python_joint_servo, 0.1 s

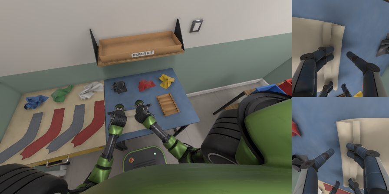R joints -34 -12 113 -38 -53 -136, 477 -52 825, 34 0 -94, -94 1 -34, 30, tips 0 -24 146, 12 23 147, -12 23 147. L joints -28 -14 116 -32 -49 -144, 477 88 825, 34 0 -94, 94 -1 34, 31, tips 0 24 146, 12 -24 146, -12 -23 146. Torso joints 613. Base. Camera 99 -16 1604, 51 -12 -85, -23 -97 0
right.servo_j([-0.589, -0.204, 1.973, -0.656, -0.919, -2.375])
right.gripper.move(0.030)
right.move_thumb(0.000, -0.024, 0.146)
right.move_index(0.012, 0.023, 0.147)
right.move_middle(-0.012, 0.023, 0.147)
left.servo_j([-0.481, -0.252, 2.017, -0.550, -0.851, -2.513])
left.gripper.move(0.031)
left.move_thumb(0.000, 0.024, 0.146)
left.move_index(0.012, -0.024, 0.146)
left.move_middle(-0.012, -0.023, 0.146)
torso.move(0.613)
base.move(0.000, 0.000, 0.000)

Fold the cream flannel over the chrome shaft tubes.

right.servo_j([-0.604, -0.223, 1.976, -0.674, -0.916, -2.348])
right.move_index(0.012, 0.024, 0.147)
left.servo_j([-0.494, -0.273, 2.020, -0.570, -0.844, -2.486])
left.move_index(0.012, -0.024, 0.147)
left.move_middle(-0.012, -0.024, 0.147)
